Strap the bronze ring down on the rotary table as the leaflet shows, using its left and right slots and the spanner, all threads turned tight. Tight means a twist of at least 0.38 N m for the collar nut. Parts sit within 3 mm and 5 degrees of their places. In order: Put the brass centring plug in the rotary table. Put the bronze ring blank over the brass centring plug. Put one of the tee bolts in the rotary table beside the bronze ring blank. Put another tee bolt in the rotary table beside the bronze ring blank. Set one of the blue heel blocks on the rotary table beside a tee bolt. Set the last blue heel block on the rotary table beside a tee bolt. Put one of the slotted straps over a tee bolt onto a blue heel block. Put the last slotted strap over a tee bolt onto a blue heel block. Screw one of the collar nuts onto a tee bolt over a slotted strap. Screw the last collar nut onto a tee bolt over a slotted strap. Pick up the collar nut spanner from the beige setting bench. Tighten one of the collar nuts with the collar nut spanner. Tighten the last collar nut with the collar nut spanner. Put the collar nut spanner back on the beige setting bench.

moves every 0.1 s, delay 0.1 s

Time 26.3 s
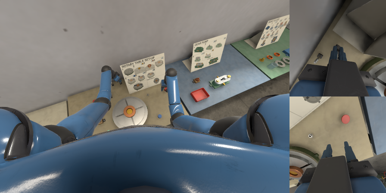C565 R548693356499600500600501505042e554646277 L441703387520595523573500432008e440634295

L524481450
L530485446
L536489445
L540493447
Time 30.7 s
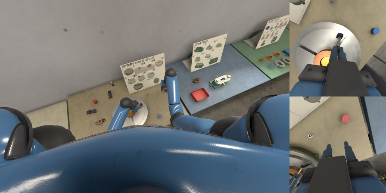C565 R547693356500600500600500505042e553646277 L486695316522595521574498433008e442649230

L510486504491462486500
L511492504490458484500
L511497504489457483500
L510498504488458483500
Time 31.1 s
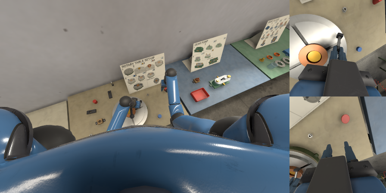C565 R547693356500600500600500505042e553646277 L491690318529593524595473486008e442650232

L509498505488460483500
L509499504488462483500
L510500503487463483500
L510499504486464483500
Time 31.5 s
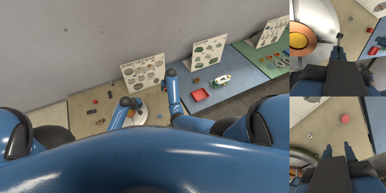C565 R547693356500600500600500505042e553646277 L495690320538589527575454548008e443650231

L510498504485464483500
L509499504485464483500
L510499504484465482500
L509499504483465482500
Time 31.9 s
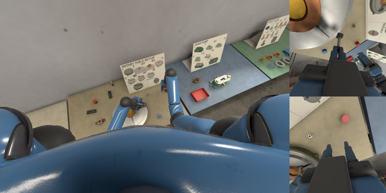C565 R547693356500600500600500505042e553646277 L499690322545584529524457587008e442650231

L509498504482466482500
L509499503482467482500
L509501504483469483500
L508504503484473485500
